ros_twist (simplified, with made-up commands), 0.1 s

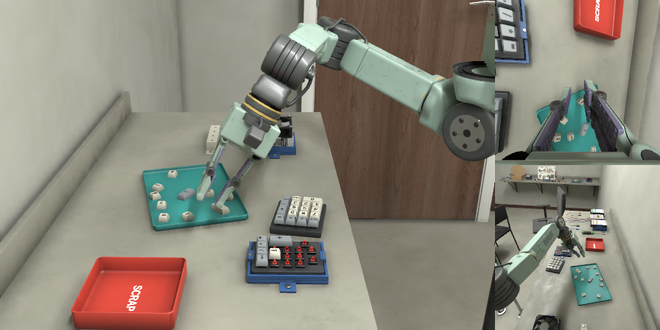R 683 220 78, 47 23 -85, 85 14 51, 22. Base. Camera 467 1071 498, 17 -91 -39, -98 -18 -1

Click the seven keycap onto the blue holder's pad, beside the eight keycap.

twist: {linear: {x: 0.112, y: -0.084, z: 0.003}, angular: {x: -0.93, y: -0.38, z: 1.27}}
gripper: {position: 0.022}
cmd_vel: {linear: {x: 0.000, y: 0.000}, angular: {z: 0.00}}
